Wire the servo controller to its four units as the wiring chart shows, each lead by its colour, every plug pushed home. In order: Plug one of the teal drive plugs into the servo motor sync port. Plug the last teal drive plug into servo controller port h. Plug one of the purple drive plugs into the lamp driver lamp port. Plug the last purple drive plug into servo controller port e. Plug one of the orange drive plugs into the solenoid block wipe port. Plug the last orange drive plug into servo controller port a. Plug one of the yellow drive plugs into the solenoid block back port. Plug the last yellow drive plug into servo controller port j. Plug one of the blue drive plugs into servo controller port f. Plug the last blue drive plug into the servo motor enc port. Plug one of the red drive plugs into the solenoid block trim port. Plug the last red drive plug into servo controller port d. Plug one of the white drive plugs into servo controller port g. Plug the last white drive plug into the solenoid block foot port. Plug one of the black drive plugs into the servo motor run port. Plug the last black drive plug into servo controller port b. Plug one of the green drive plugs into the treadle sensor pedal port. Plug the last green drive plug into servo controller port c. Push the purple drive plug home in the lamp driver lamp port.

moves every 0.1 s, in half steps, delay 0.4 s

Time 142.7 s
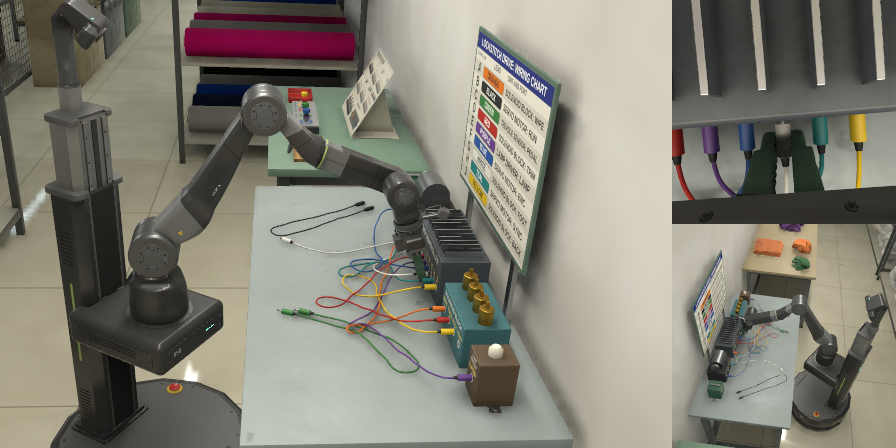C525 R566715642530595502508500400011e467615647

R506498499
R500498498
R498498500
hold
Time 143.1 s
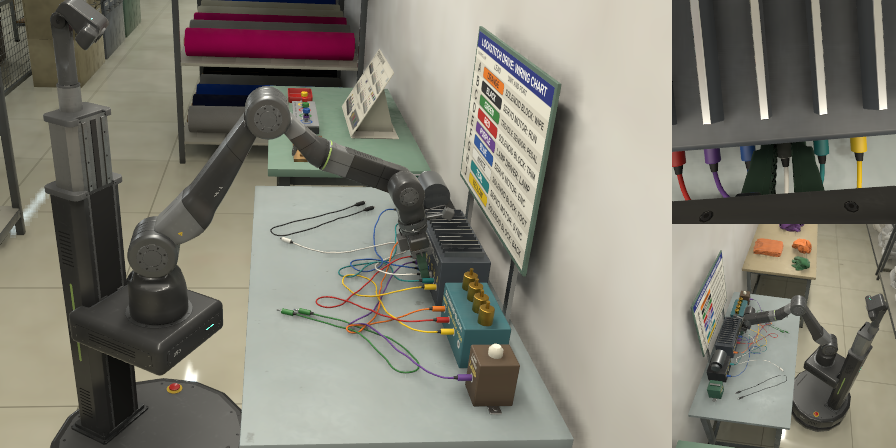C525 R568715642529596502508500400011e469616647

hold
R500498500500500500510
hold
hold
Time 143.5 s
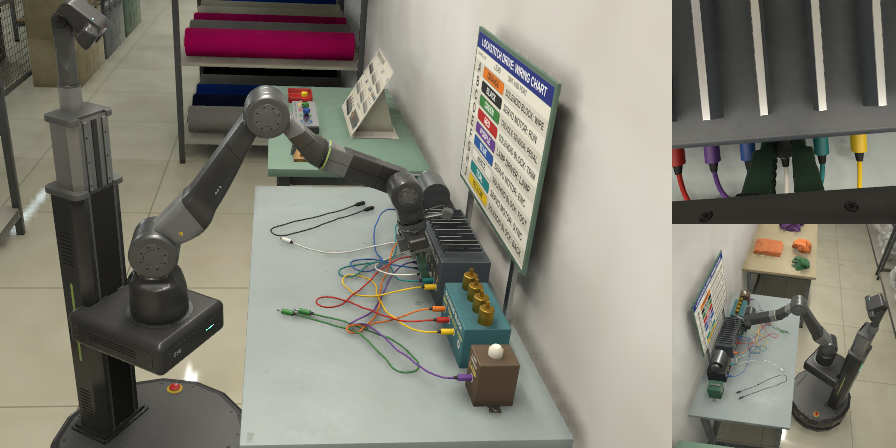C525 R568715642530595502508500400011e468616647

hold
hold
hold
R494490497
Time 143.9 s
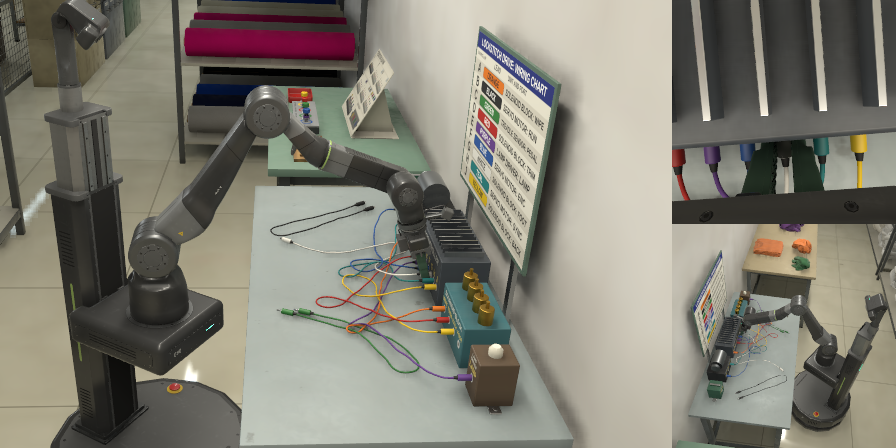C525 R568715642530595502508500400013e468616647

R488478497
R478466502500496500500
R467456509500488500500
R448456523500474500500
R428468539500458500500
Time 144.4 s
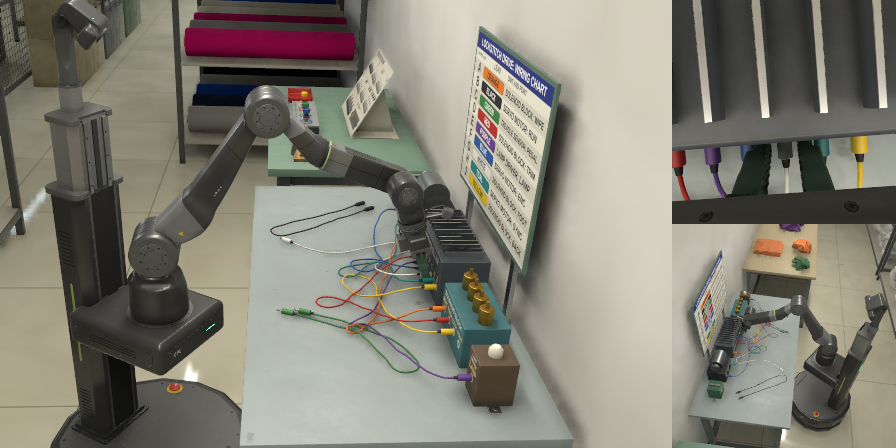C525 R567713642530595502508500400021e467615647

R417480550500444500500
R412488558500434500500
R412494558500426500500
R412500558500424502500
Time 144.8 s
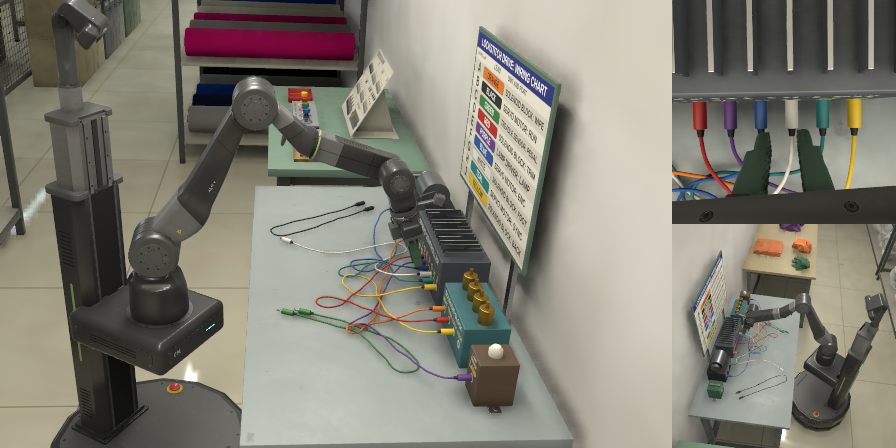C525 R561706645530595505518500402021e460610647

R417502554502422502500
R419502553502422502500
R419504551500422502500
R421504551500422500500
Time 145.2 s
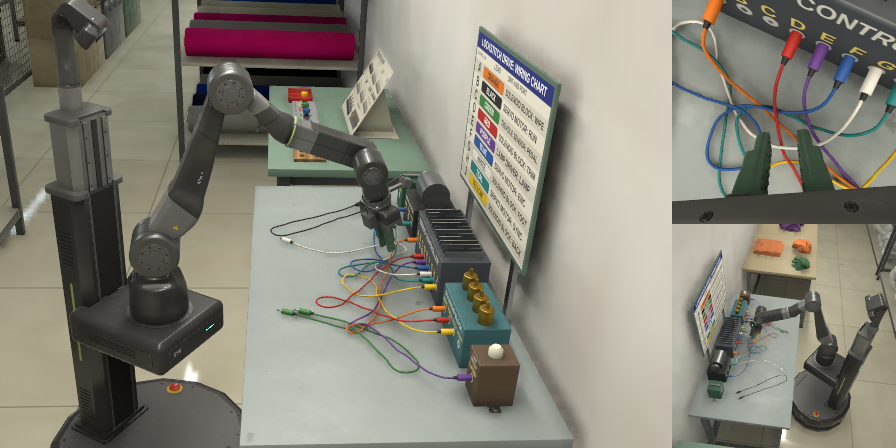C525 R542703657524595518562499422021e446603647

R421504551500422500500
R419502549500422502500
R417504548500422502500
R417506550500424500500
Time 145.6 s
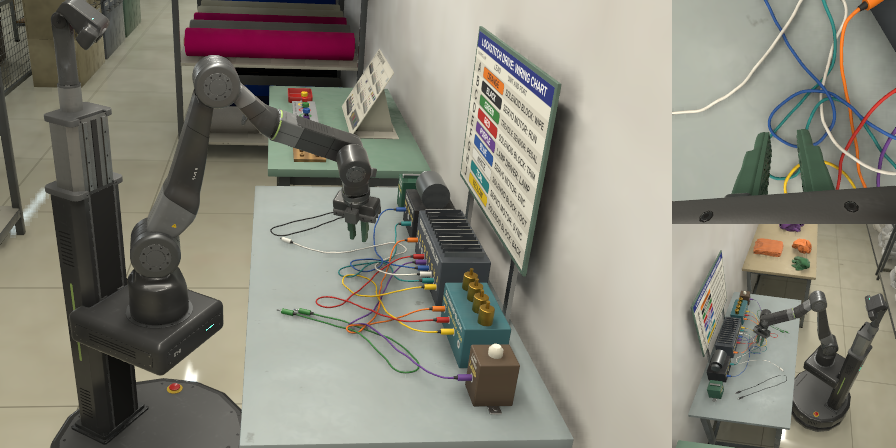C525 R525704669510595528595500470021e439600648

R413510552500426500500
R411514552500428502500
R415516548500438502500
R426518543502452500500
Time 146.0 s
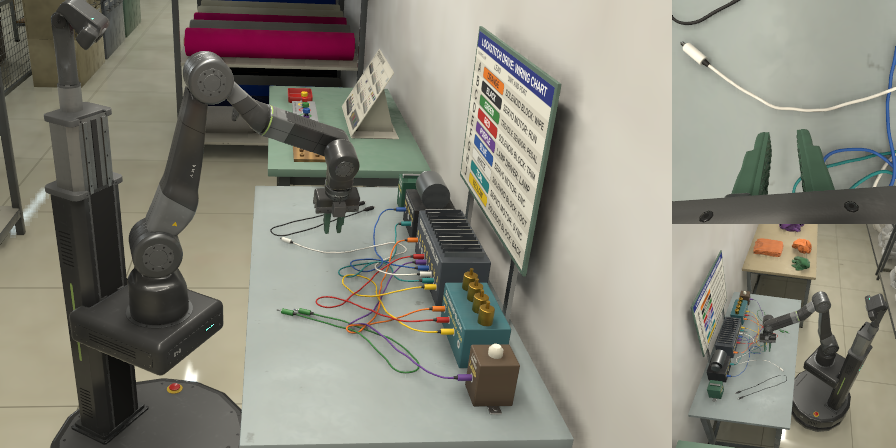C525 R505705682490596527594500535021e433598652

R442516535502468500500
R462514523500482500500
R479508512500492500500
hold
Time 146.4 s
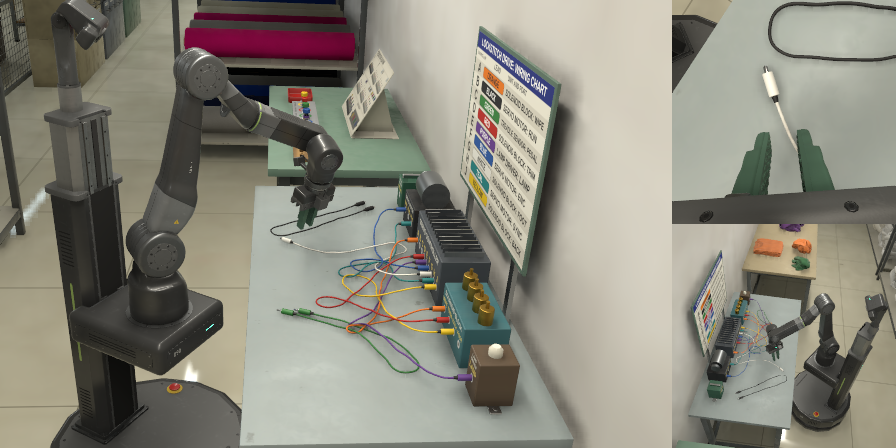C525 R488708692478596519568500573021e429598656

hold
hold
hold
R500500498
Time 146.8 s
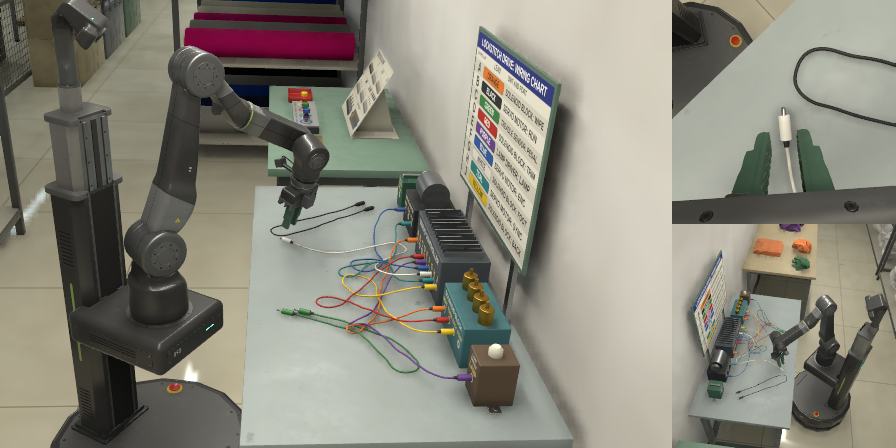C525 R479711698476596516555500584021e427597658

hold
R500500498
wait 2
R498512498
R496526500
R496538502502498502500
R496542500
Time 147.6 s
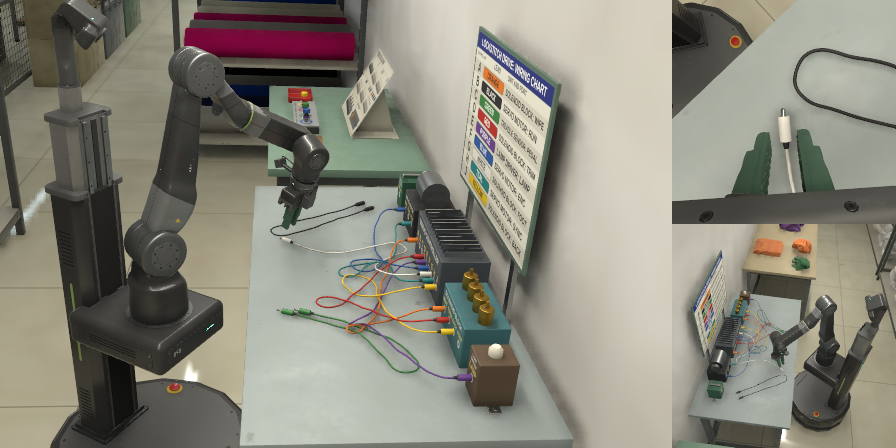C525 R479712698476596516555500584021e427598658

R498538498
R498528498
R498516500
R498510500500500500478
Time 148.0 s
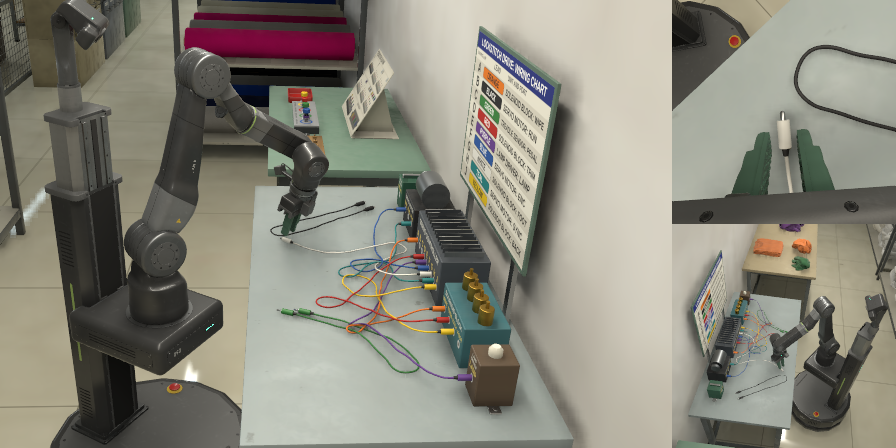C525 R479718699474595516554500584021e430599660

hold
hold
hold
hold
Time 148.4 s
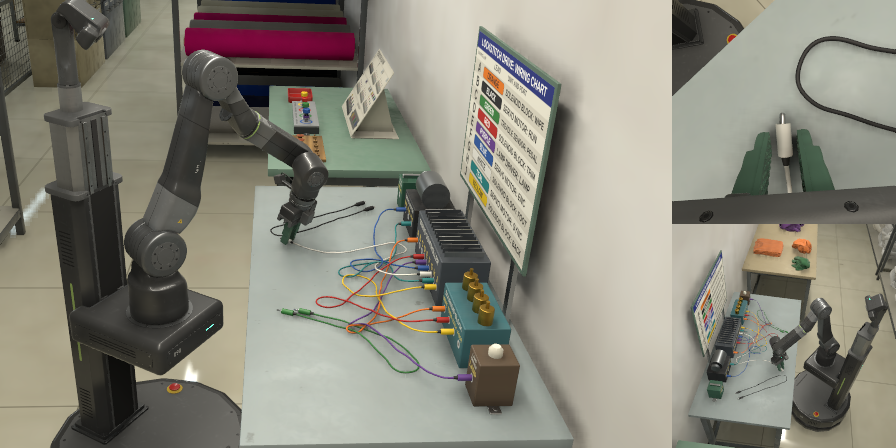C525 R479724699474595516554500584021e434600663

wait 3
R500486496
R503470492500502500500
R510446483500508500500
R519430472500514500500
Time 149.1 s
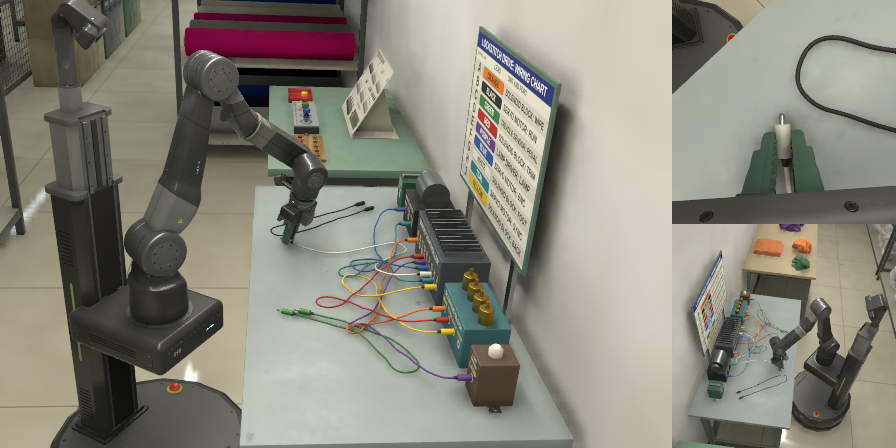C525 R479724699474595516554500584011e435601664

R531430449500524500500
R543442428500534500500
R554458415500540500500
R559474407500544500500
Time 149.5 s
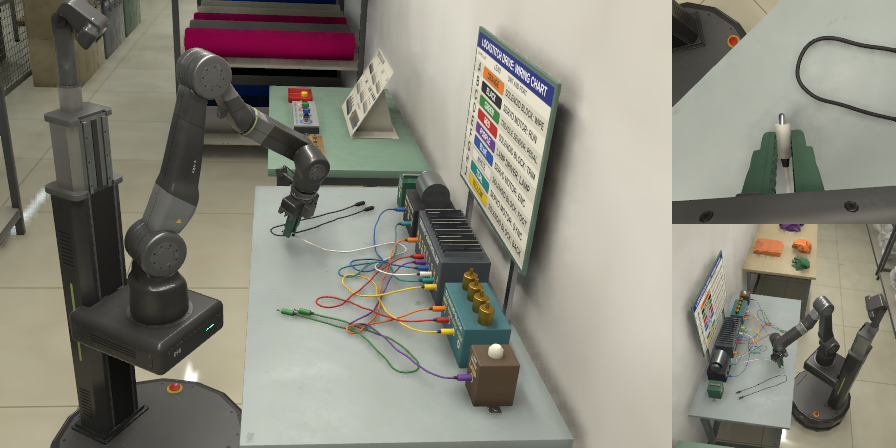C525 R481713695476595518559500581011e429598657

R559488405498548500500
R559496403498552500500
R559500403498554500500
R559500405498556500500
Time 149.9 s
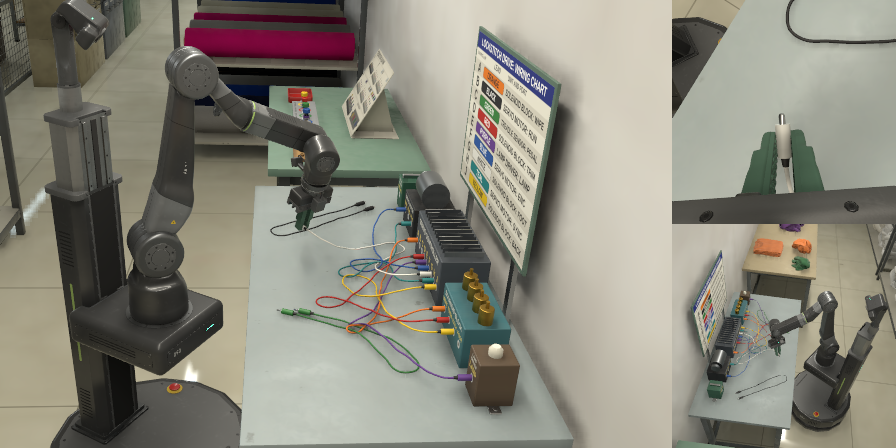C525 R491704680481595524577500564011e426596651

R559500405498558500500
R559500405498560500500
R559500405500560500500
R559500405498560498500
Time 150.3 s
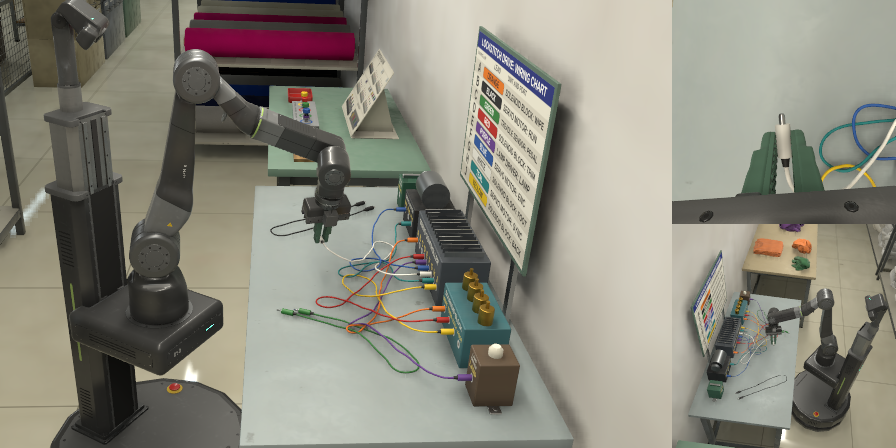C525 R504703659491595529596500529011e430597645

R559502405498560498500
R559500407498560500500
R559500405498560500500
R557498403498558500500
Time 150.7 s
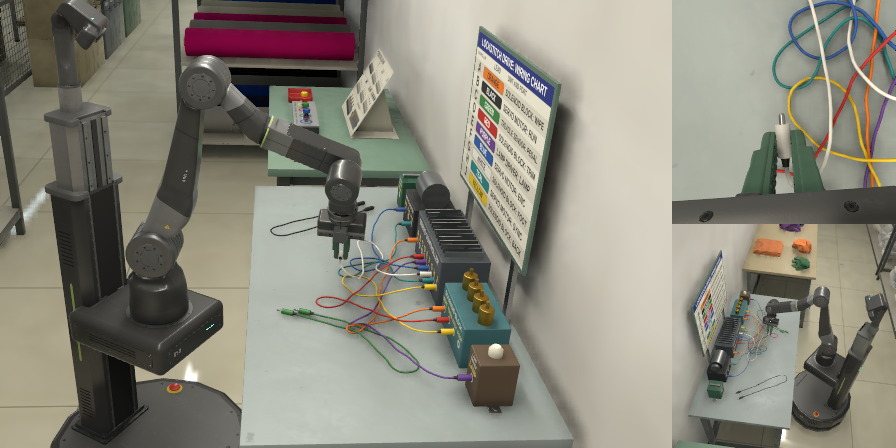C525 R517703638504595530599501484011e436598639

R558498401500558498500
R558500401500558498500
R558498401498554500500
R560498401498552500500
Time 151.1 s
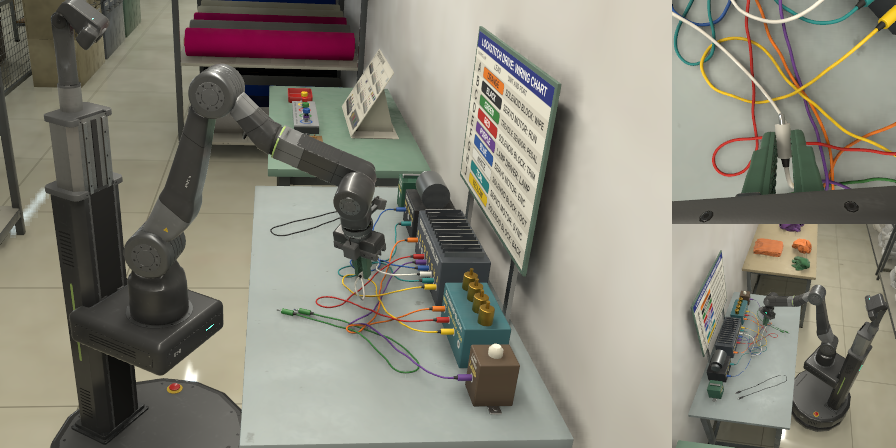C525 R530703616517595524581501442011e443601632

R559502403498548500500
R561506405498544500500
R567512410498540498500
R568520420498536498500
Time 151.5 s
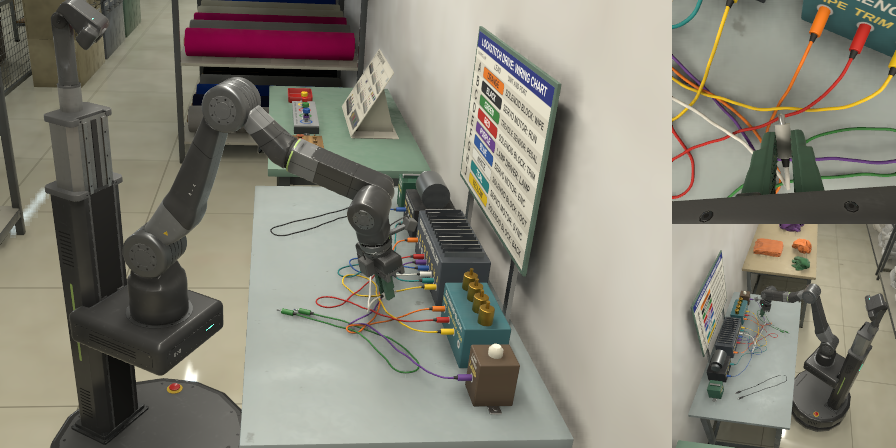C525 R542703594525596515550501413011e452606625

R563530446500526498500
R555536473500516500500
R541534492
R530526501498502498500
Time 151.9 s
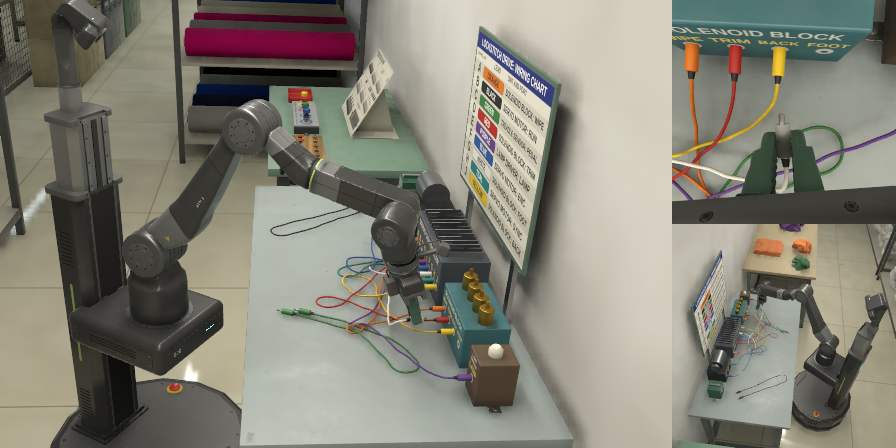C525 R557705573529596506519500402011e463615616

R518516504
R510510503
hold
hold
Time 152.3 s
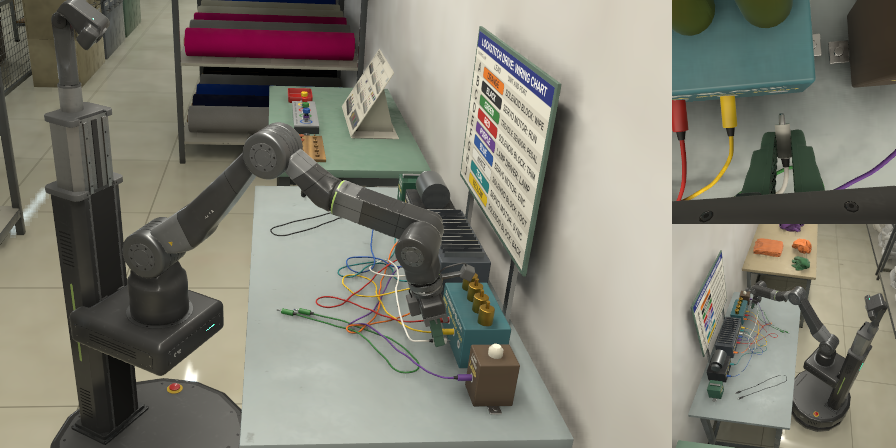C525 R568713567529596503508500400011e475626612

hold
hold
hold
R498498502
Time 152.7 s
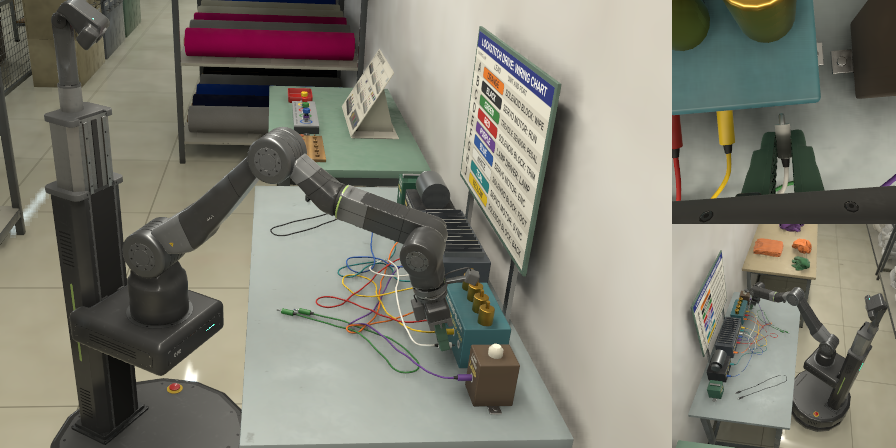C525 R570715568530595502508500400011e477628611

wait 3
R502498502
R506496503
R508498501
R508498501
R512500501
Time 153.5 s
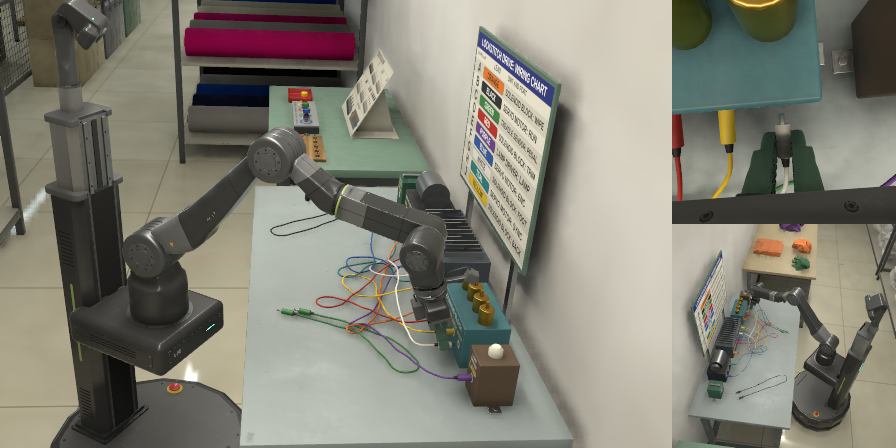C525 R570715568530595502508500400011e477628612

R516500503
R520500504
R522500504
R520500502
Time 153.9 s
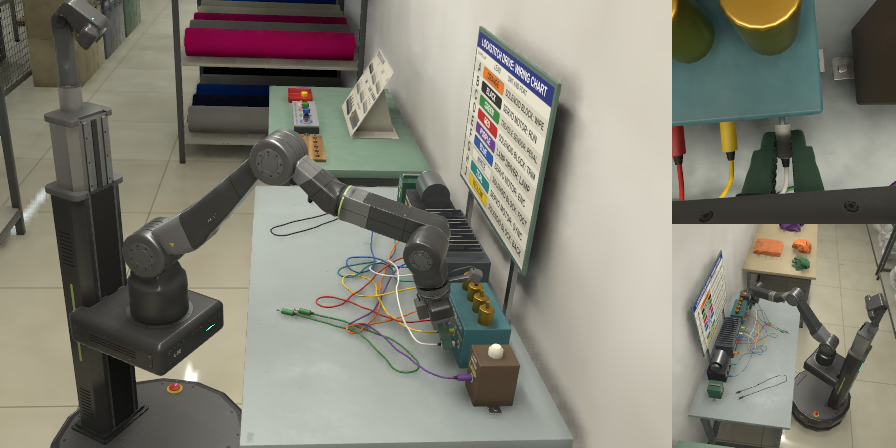C525 R572714568529596502508500400011e478629612

hold
R506500501
R500500500
hold
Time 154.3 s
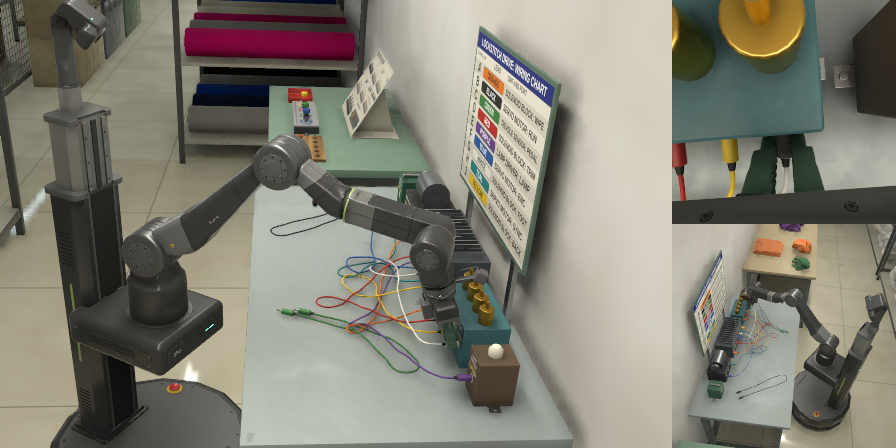C525 R574714568528596502508500400011e480632611

R500500502
hold
hold
R498498500
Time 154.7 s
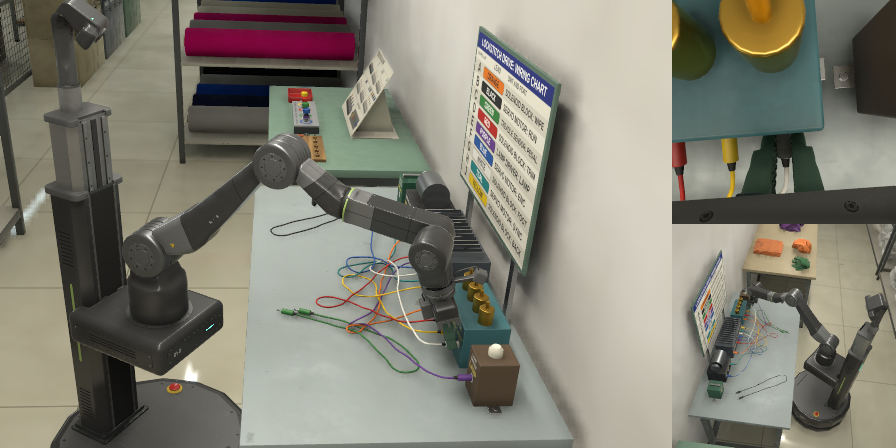C525 R574714568529596502508500400011e480631611

hold
hold
hold
R498498500500500500510
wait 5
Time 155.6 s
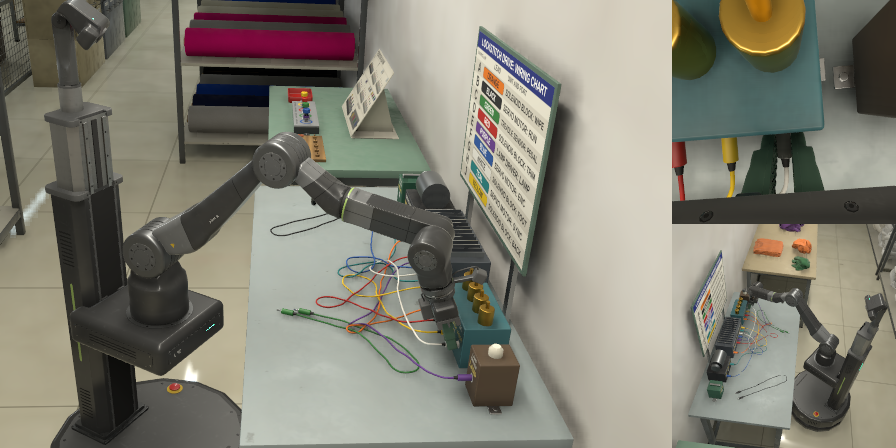C525 R574714568530595502508500400011e479631611

R496494502
R492482501
R485466509
R475452526500498500500
R469452553500496500500
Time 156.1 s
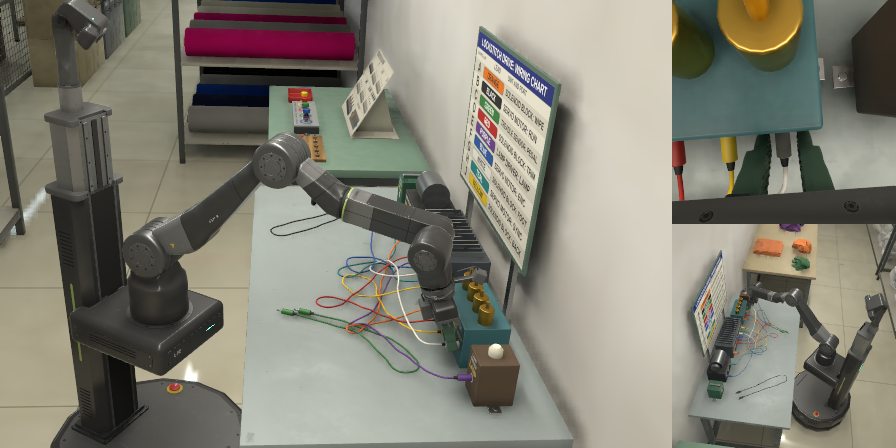C525 R574714568530596502508500400021e479631611

R468464587500494500500
R467478613500492500500
R468490624500492500500
R470496624500492500500
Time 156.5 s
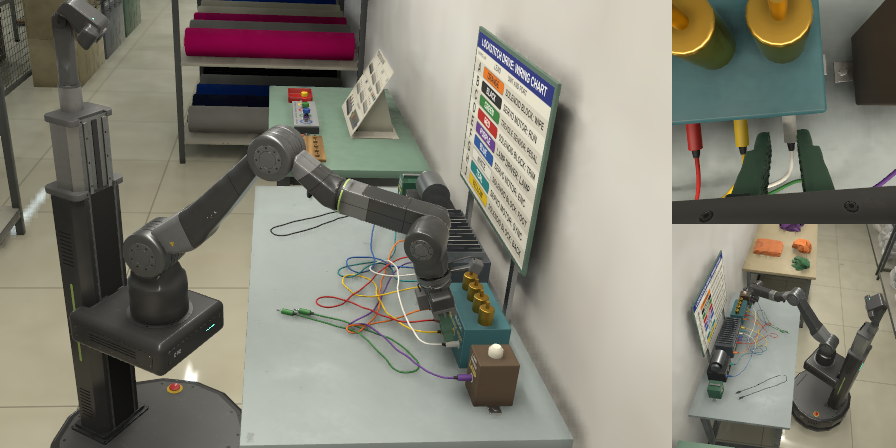C525 R571708571530595503508500400021e475626614

R472500624500490500500
R472500624502490500500
R474500624502488500500
R474502624500488500500
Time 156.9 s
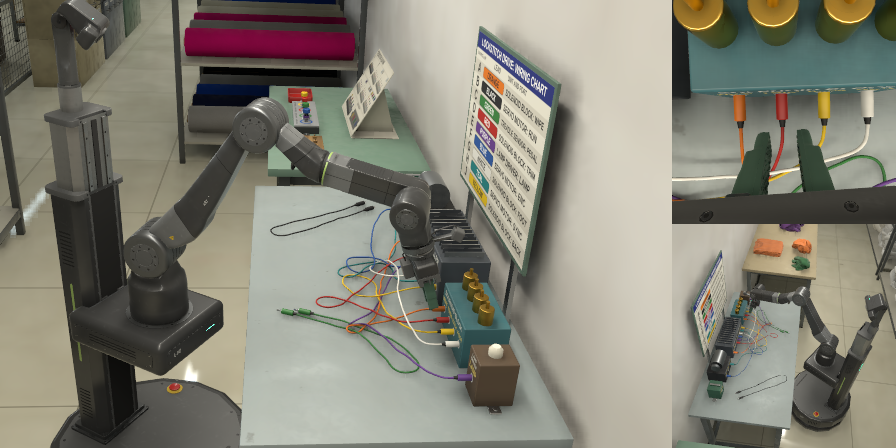C525 R564703594530595504514500401021e466615625

R472502624500488502500
R472500624502488500500
R472500624502488500500
R472500624500486500500
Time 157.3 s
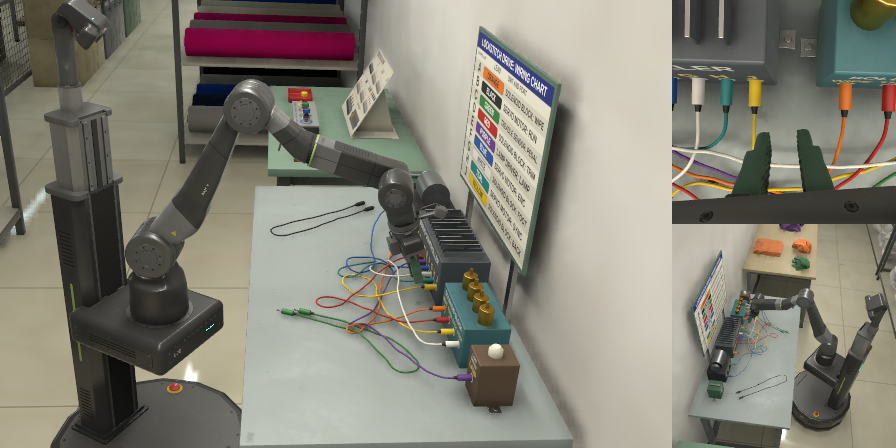C525 R559703621530595506521500402021e459609637

R472500624500486500500
R472500624502486500500
R470502624502486500500
R470502624502486500500
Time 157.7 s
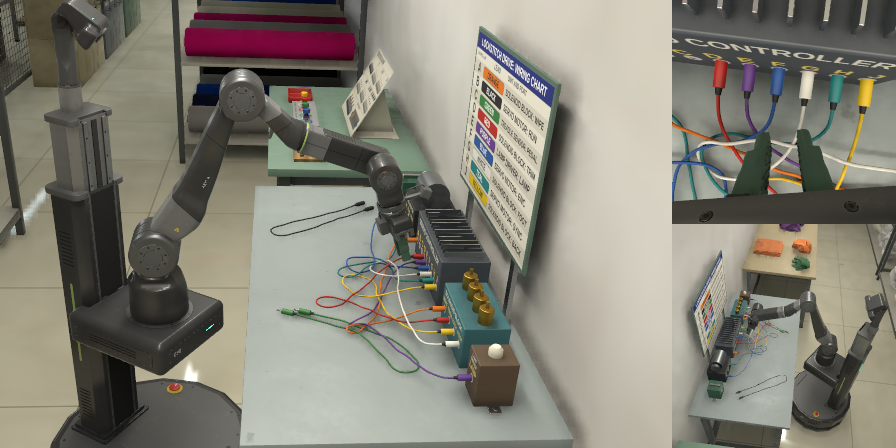C525 R554704649528595509530500405021e454606647

R472500624502488500500
R474500622500488500500
R472500622500488500500
R472500624502488500500
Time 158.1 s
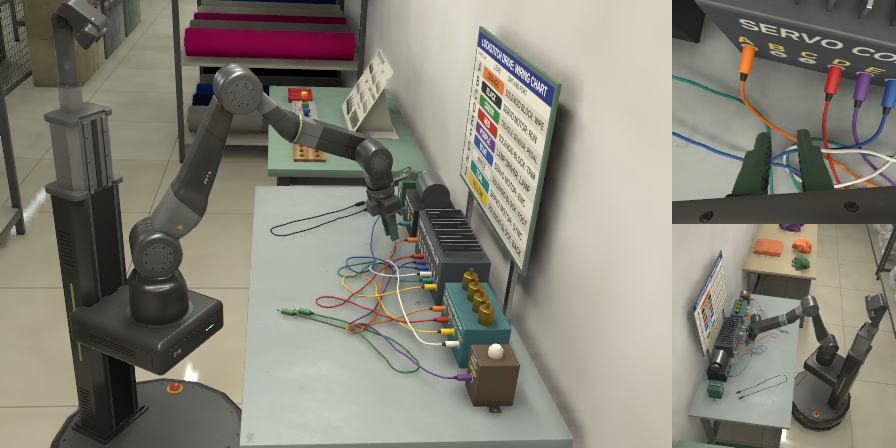C525 R548704677527596511540500408021e450606657

R472500624502488500500
R472502624502488500500
R472504622502490500500
R474504622500490500500
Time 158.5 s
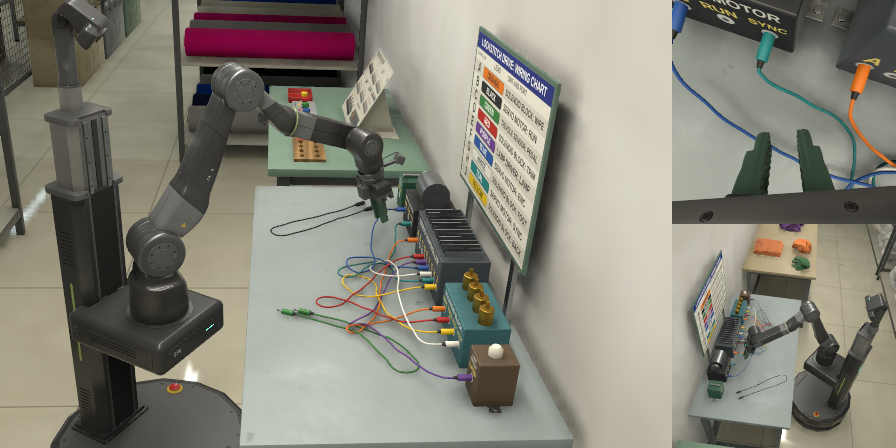C525 R543705704526596514548499412021e449608668

R474508622500490500500
R473514618502492500500
R476518606502494500500
R482520587502494498500
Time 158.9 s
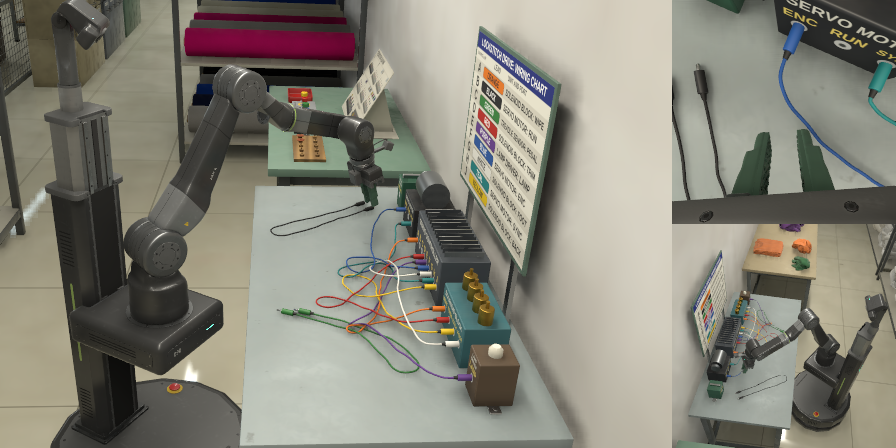C525 R536706735524596516556500417021e449614683

R487516557
R491510531
hold
R500500502
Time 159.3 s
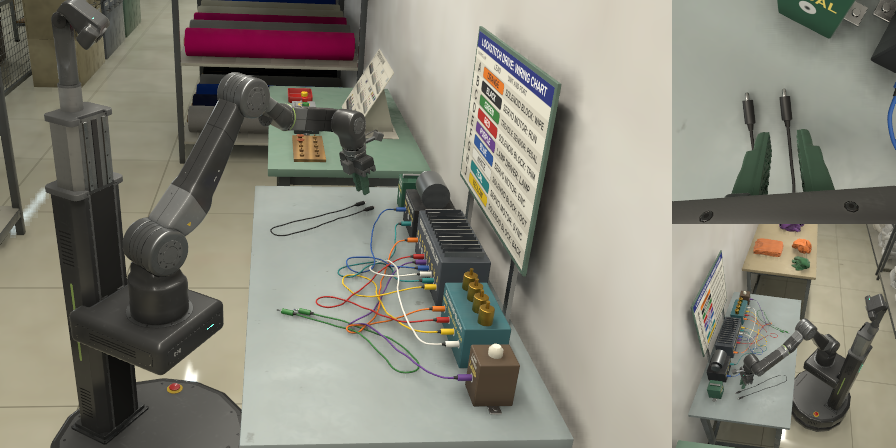C525 R532709758523596517560500420021e450621694

R500498498
hold
hold
hold
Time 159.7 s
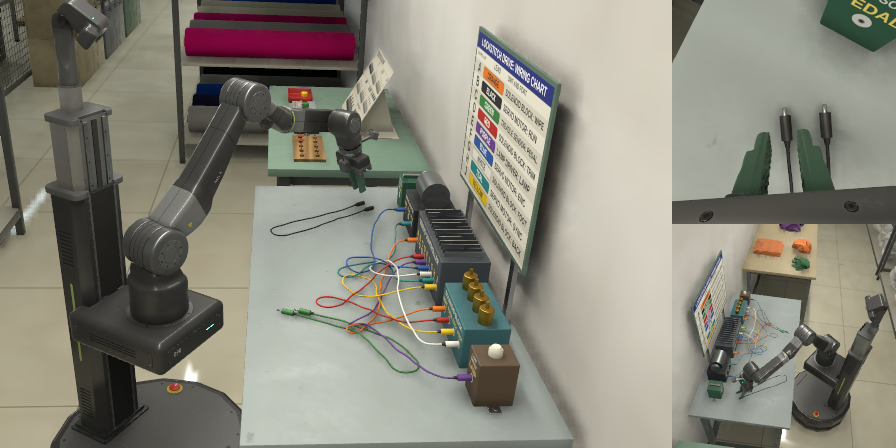C525 R530712767524595518562500421021e450625699

R500498496
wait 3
R500512500
R502526502
R504538502
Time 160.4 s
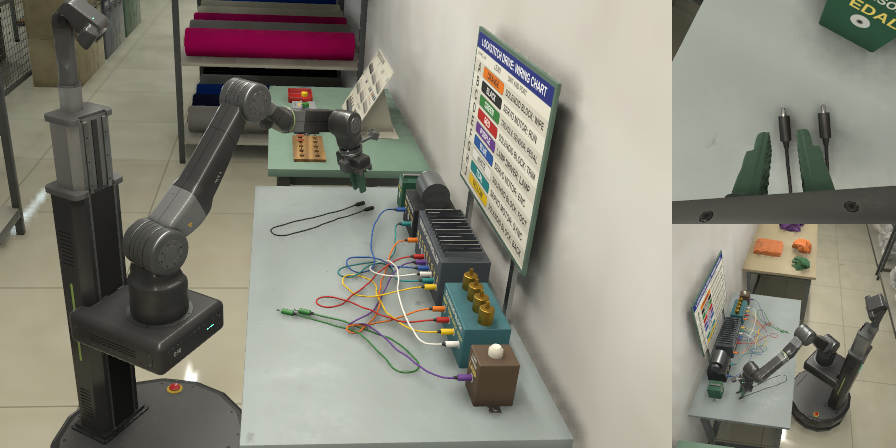C525 R530711767524595519562500421021e450625699

R502540500
R500536498
R500526498
R500518498
R498512498500500500478
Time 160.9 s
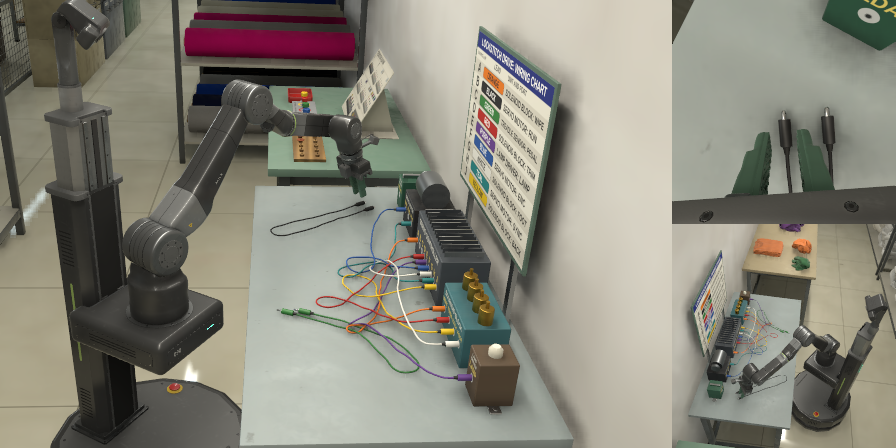C525 R531717767524595518562500421021e451627700

hold
hold
hold
R500498500
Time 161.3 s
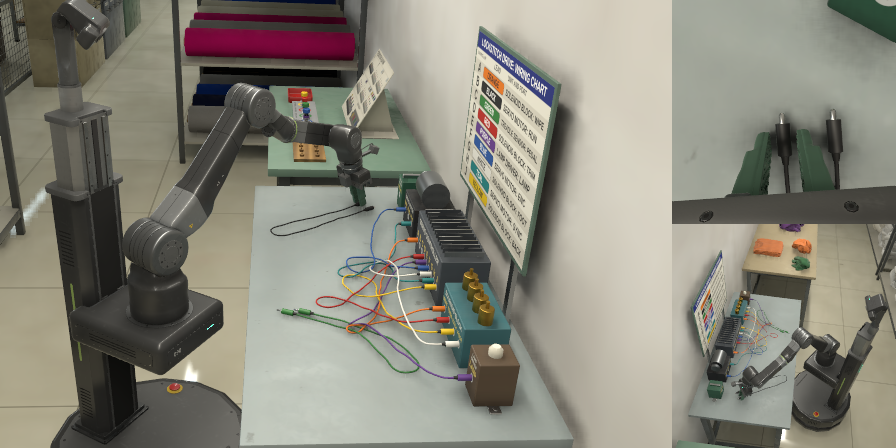C525 R531723767524595519562500421021e453629702

hold
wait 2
R500484496
R503466492500502500500
R506440482500508500500
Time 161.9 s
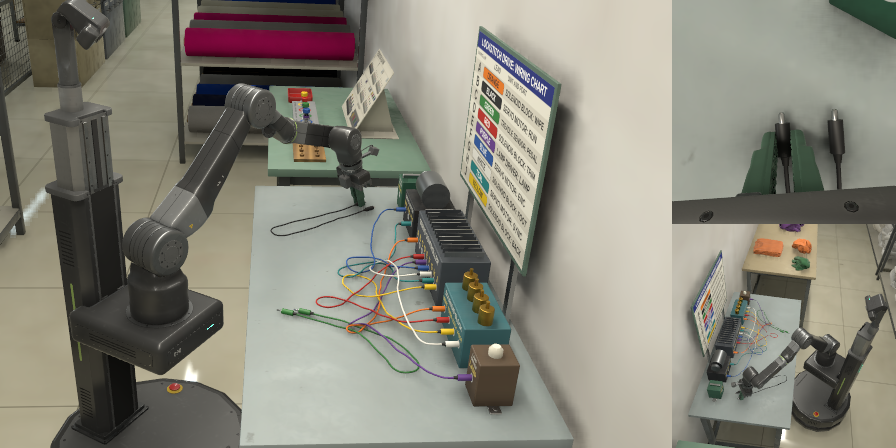C525 R531724767524595518562500421011e453629702

R511422467500514500500
R522422440500524500500
R530436414500536502500
R534460397500542502500
R539482387498544500500
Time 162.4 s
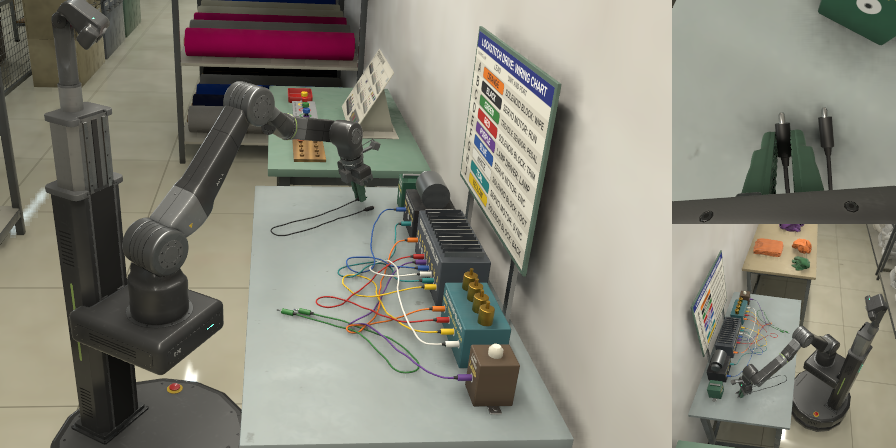C525 R532717766524595518560500420011e452626700

R545502390498542500500
R550516400500538500500
R553530429500528498500
R552538461498516498500
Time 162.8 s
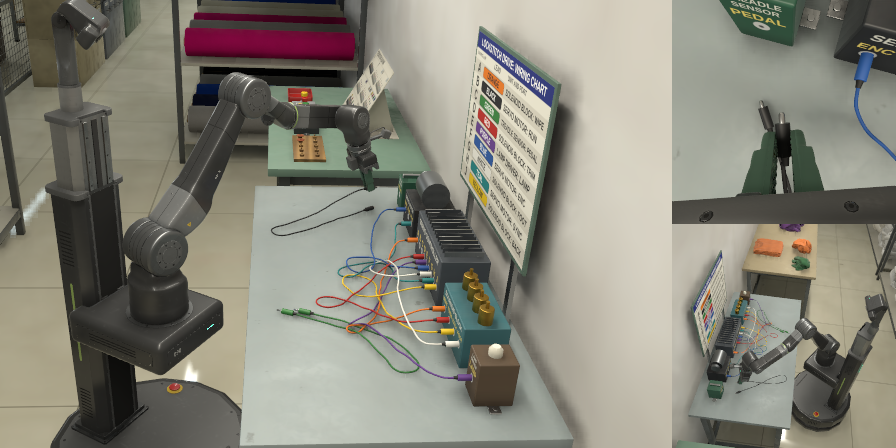C525 R539703745527596511534501406011e451618687

R542538486498508500500
R530530497
R518518500
R510508499
